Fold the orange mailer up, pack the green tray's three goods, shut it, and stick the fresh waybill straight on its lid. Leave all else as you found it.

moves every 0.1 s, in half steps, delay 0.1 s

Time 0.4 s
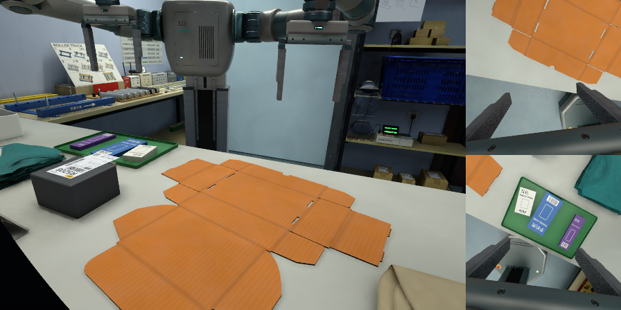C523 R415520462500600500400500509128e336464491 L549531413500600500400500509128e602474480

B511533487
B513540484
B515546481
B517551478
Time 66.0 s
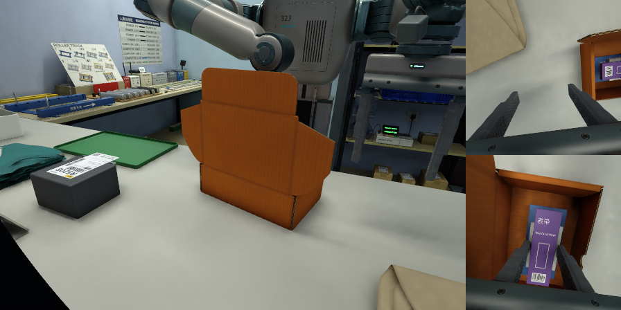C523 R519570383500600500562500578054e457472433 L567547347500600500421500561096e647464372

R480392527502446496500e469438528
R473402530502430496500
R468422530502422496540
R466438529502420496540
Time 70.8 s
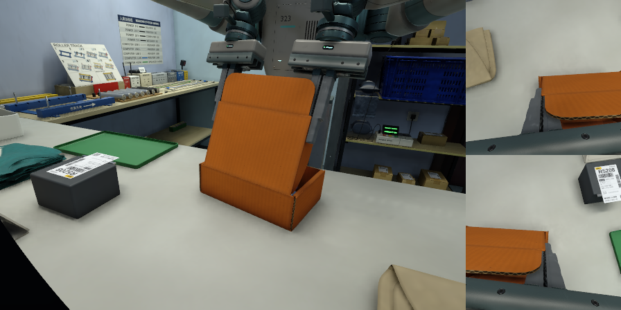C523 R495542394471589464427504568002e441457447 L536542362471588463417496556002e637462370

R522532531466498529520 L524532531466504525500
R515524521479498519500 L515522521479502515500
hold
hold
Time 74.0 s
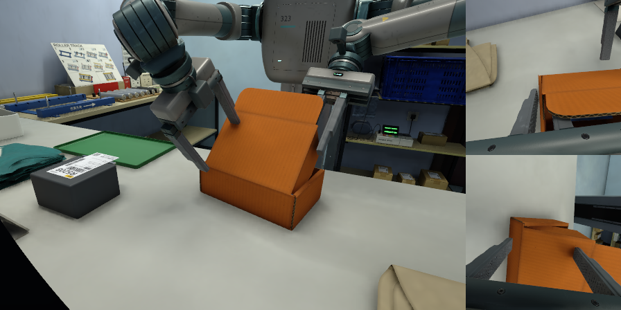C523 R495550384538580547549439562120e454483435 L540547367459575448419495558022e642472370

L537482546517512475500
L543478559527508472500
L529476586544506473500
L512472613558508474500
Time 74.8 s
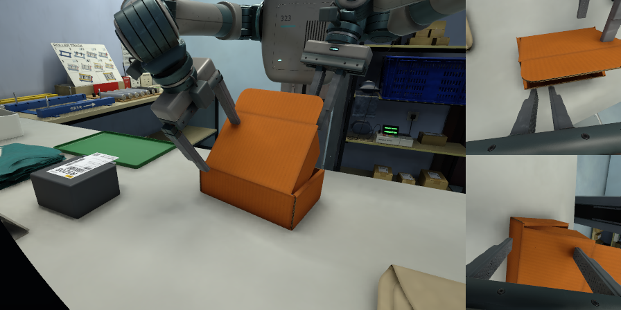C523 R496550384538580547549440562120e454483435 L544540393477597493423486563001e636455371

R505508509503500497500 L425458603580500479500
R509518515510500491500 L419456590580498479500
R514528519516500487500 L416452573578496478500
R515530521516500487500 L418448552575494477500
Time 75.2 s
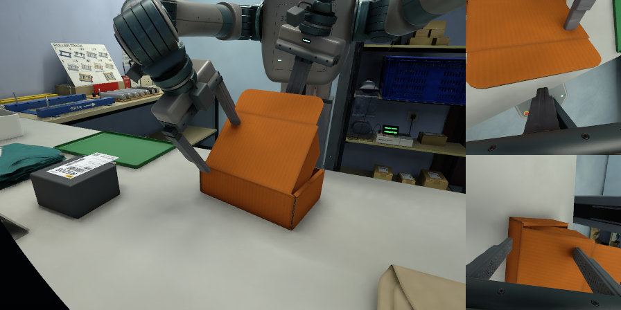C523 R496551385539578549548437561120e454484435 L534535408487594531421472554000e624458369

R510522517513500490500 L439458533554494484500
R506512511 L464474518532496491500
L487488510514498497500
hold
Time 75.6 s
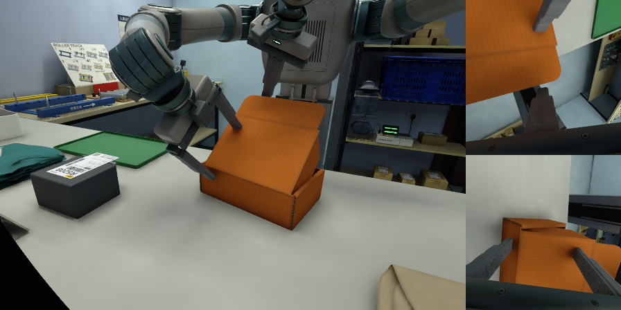C523 R498555387544570556544429555120e458490433 L523528414495579561416464540000e611467368

hold
hold
hold
L492504494
L485508489
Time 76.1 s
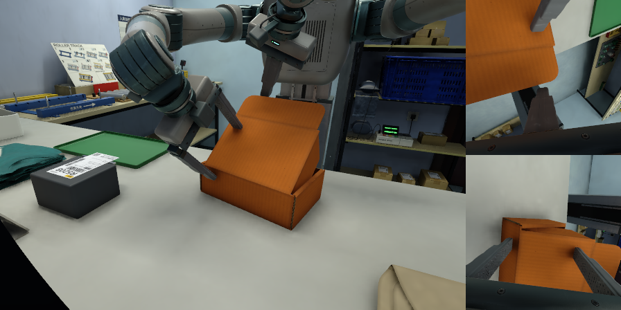C523 R498555387544570556544429555120e458490433 L523528414495578562416463540000e611468368

L483512489
L490518494498502499500
L500532504e494518500
L509552510497500501500e501524498
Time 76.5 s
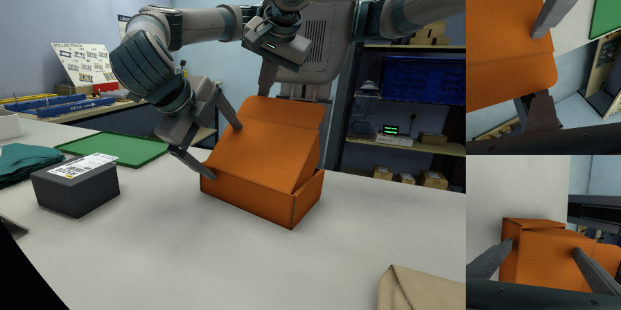C523 R498555387544571556544429555120e458490433 L520530413496578562416463540000e608469368

L512562514497500503500e508530497
L509566510493498506500e510528498
Re509502495 L505562504487498510500
L500560500481498514500
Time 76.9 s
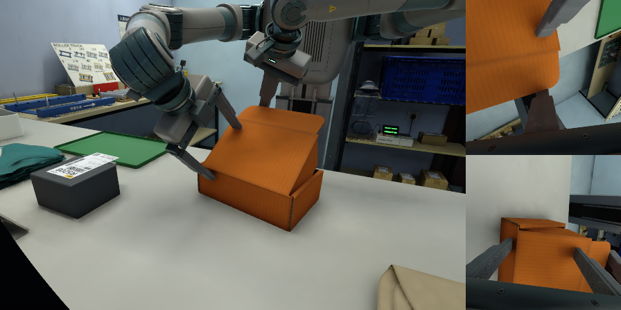C523 R497555387543572554545431556121e458490433 L523538416495579561417463541000e610473368

L497554497480500516500
L496554494478500517500
L494556489475500520500
L487556484471498523500
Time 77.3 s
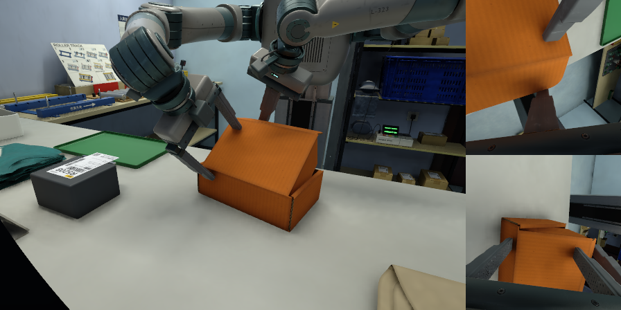C523 R497555387543572554545430556120e458489433 L522548415488584553420461545000e613474368

L483550478474500522500
L478544474477500519500
L475534470480500516500
R504500506501500498500 L474528468480500516500
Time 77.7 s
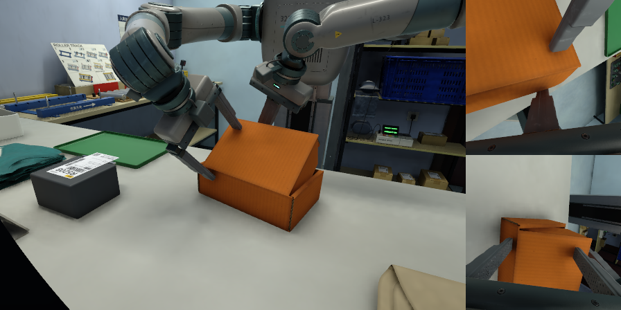C523 R498555387543572555545430556120e458489433 L519556411478589540424458551000e615476367

R505502509497500503500 L483522469477500519500
R509506510488502508500 L492518473475500520500
R510510513480502518500 L499512480475498520500
R509516515470500525500 L500506489477498519500e517488501
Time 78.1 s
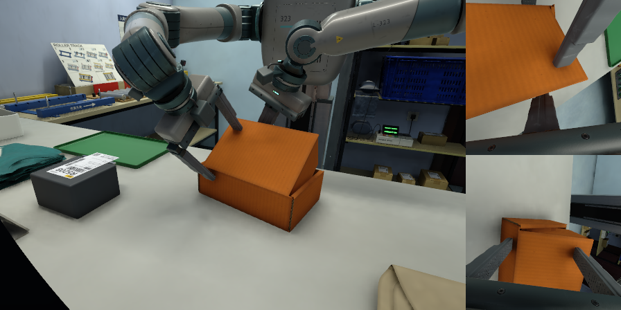C523 R498556387542575552547434558120e453487435 L517560406470591529429458556000e618476367

R509520515464500529500 L500500496480500516500
R507524514462500530500 L501494503486500512500
R505522509462500530500 L514490519
R504522506461500531500 L527482535
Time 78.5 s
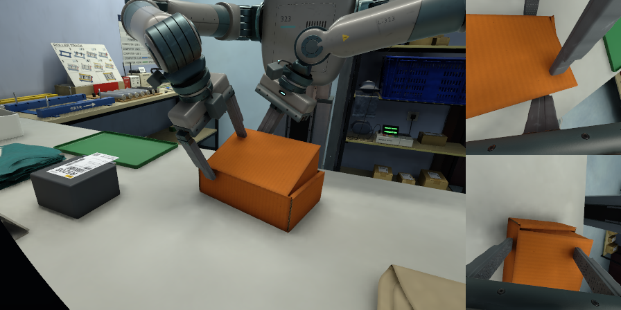C523 R499559389529589536556454569120e445480441 L517560406462590520432458560000e620474367

R503522503461498531500 L535466545501500498500
R503522503462498530500e486458514 L537452548504500495500
R503520503464498529500 L529458536
R502518505469500524500
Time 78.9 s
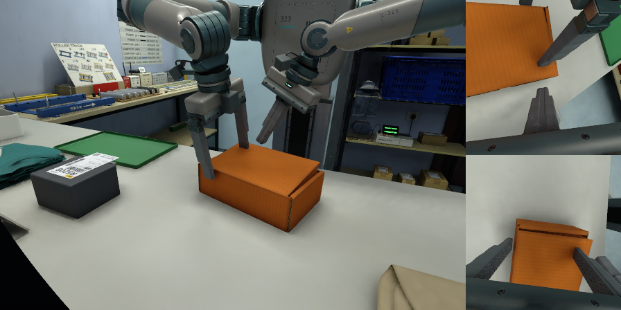C523 R500563389512598516562480576120e442473444 L522555412462590520432458560000e623470368

R503512503479500515500
R501506503
hold
R501506503
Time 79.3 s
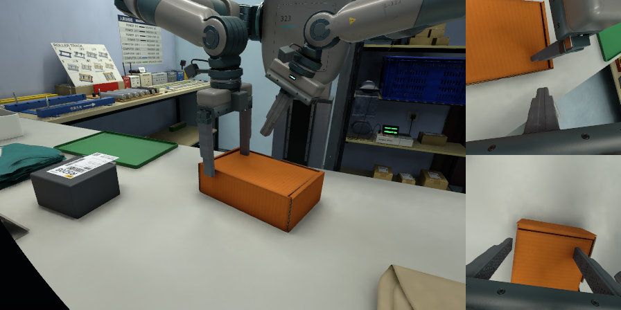C523 R500564389504600505563494578120e441470445 L524553414463590521431458559000e624470368

R501498503
R501486503
R501464503
R493442506497500503500 L506496496501496498512
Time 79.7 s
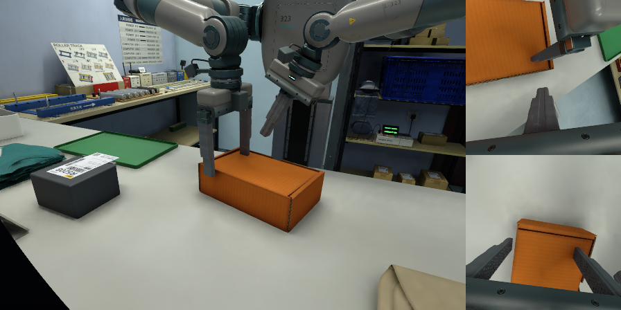C523 R500564389504600505563494578120e441469445 L523553413463590521431458559000e624470368

R459426531482494512500 L533490457503478488500
R421424556465490522500 L565484410505458476500e558468507
R381434568453486530500 L589478374507442468500e573458511
R355450563447484534460 L598474363508434464500e574456514
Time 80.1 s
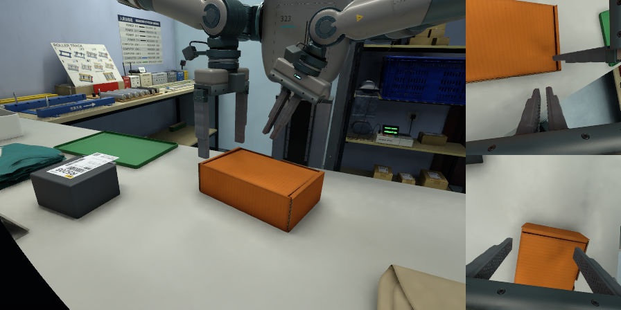C523 R492553394496600493560508580120e432459456 L530552405467593518421463548012e631465369

R337474547449484533460 L587476363509428463500
R328494533450486531460 L565482369509424463500
R325508521453486530460e414542655 L526492385507422462500
R323514515453488530460e428554654 L486500403505422463500
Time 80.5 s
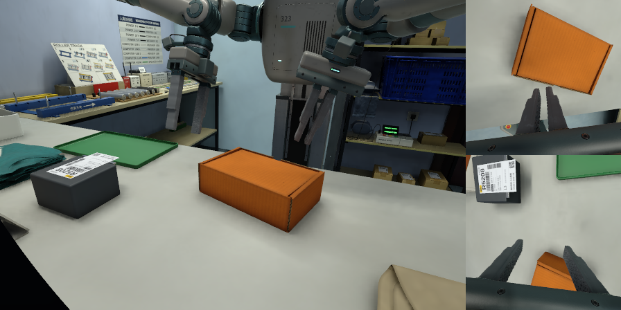C523 R466549401481591463548541577057e416460481 L543549383480597513403479510012e637460370

R323514513455488531482e435562662 L448506422503420462500
R333514515457488530500e450576657 L424510434502420464500
R380510513469490522500e468564619 L409514443501418466500
R433506509 L404516445500418468500
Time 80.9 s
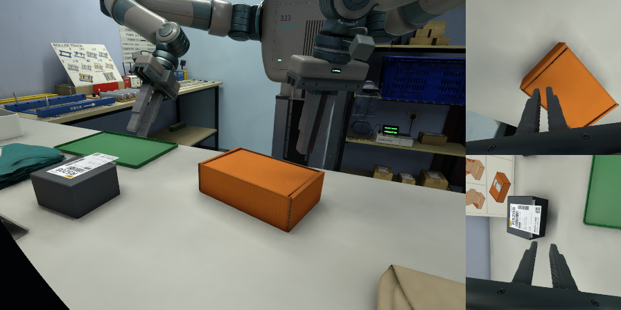C523 R438551403471575441535566567024e407470506 L535550369496599511406500466012e616457369

L404516445500420468500
R498496499497500503500 L409514447500424470500
L435510464498446478500
R502498501 L462504482498470488500
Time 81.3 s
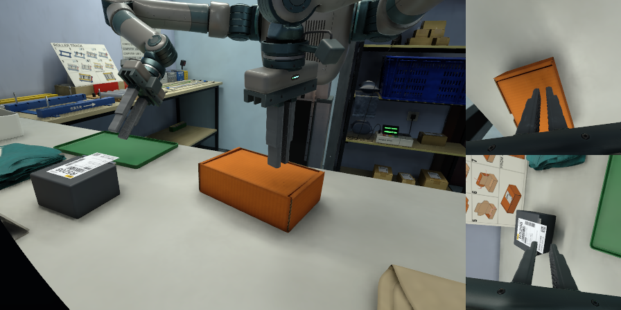C523 R432552404469571436531571564024e406472510 L520552360509599514431516429012e590461373

L486502496497488497500
hold
hold
hold
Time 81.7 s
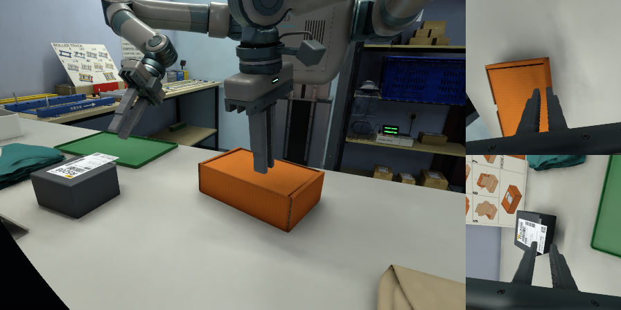C523 R432552404469570436531571563024e406473510 L516553359511598514438518423012e587462374

L502498501
hold
hold
R504496500
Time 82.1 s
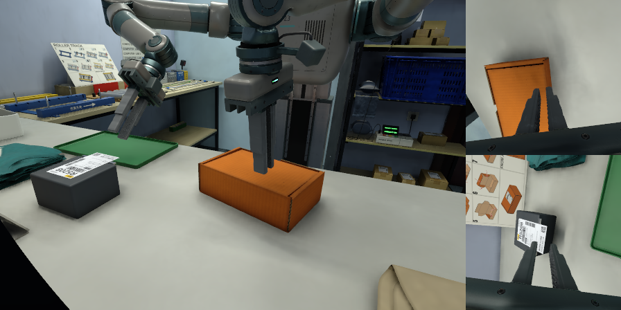C523 R432552404469571436531571563024e406473510 L516553359511598513438517423012e587462374

hold
hold
R502498501
hold
hold
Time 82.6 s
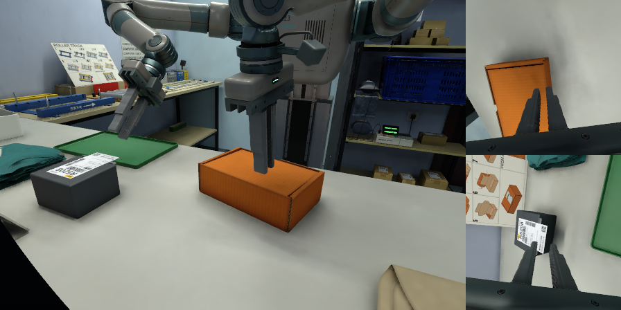C523 R432552403469570436531571563024e406473510 L516553359511598513438517423012e587462374

R491528481500498500500
R477554460500496500500
R470564447
R471550445e511520448
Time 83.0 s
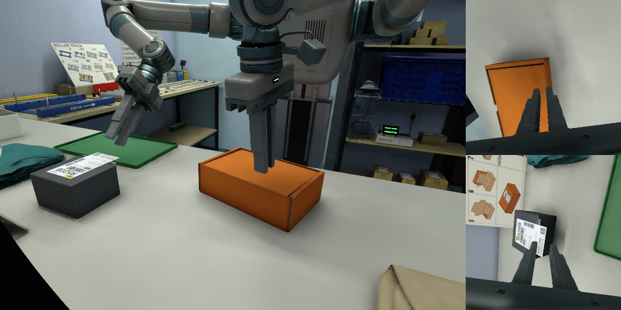C523 R430557400470571436530571564024e406474508 L516553359511598513438517423012e587462374

R480528455
R487510469
R493492480
R495480487
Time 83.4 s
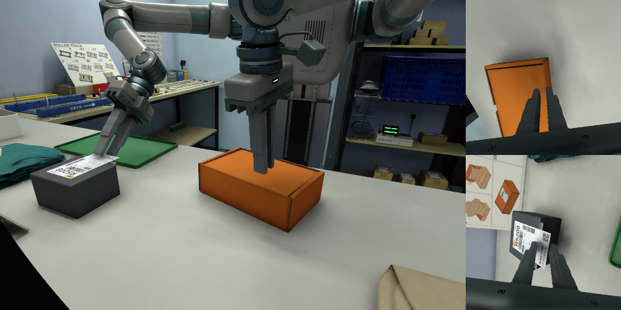C523 R426562392470571436530571564024e407477501 L516553359511598513438517423012e587462374

R498470490
R498466490
R499474493
R498484495499500502475
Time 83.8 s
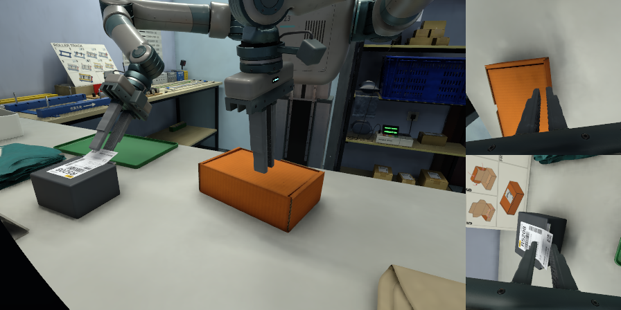C523 R425558391470571436530571564024e407474501 L516553359511598513438517423012e587462374

R501492498
hold
hold
R503494499500500500500
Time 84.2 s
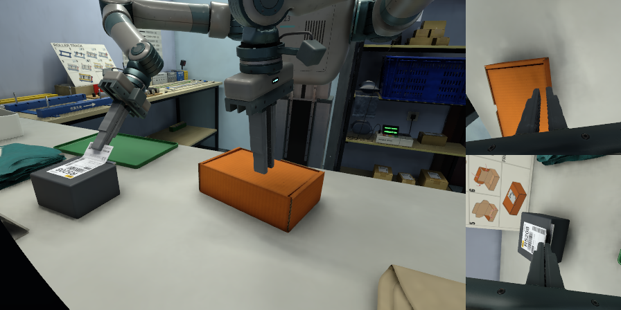C523 R425557391470571436530571564000e407474501 L516553359511598513438517423012e587462374

R499482493
R494466482
R488440467e508462482
R482422456e510452476 Le492500503
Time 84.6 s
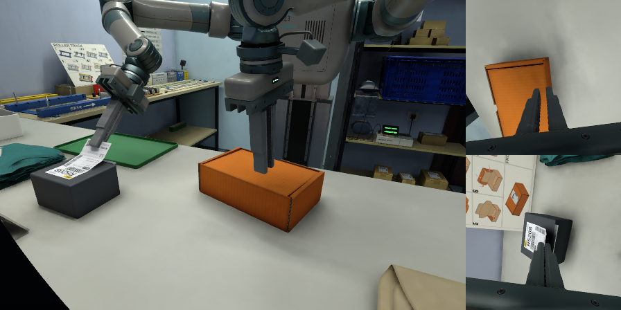C523 R424553388470571436530571564000e408471500 L516553359511598513438517423012e587462374

R478406448e513440475
R487400449
R537424468500504500500
R598454489500508500500
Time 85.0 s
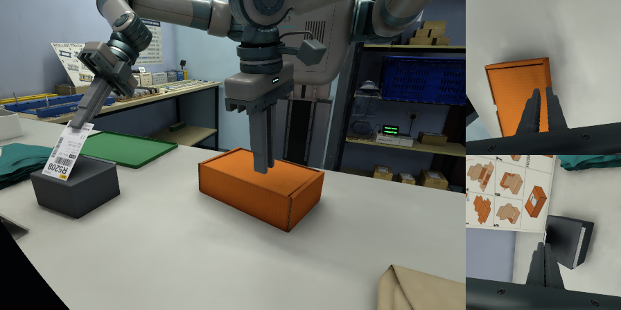C523 R422539380470571436530571564000e410462497 L516553359511598513438517423012e587461374

R645480506500512500500e532484412
R666488512499514502500e543486390
R671492515499514502500e552486379
R671492517500514500500e564490371
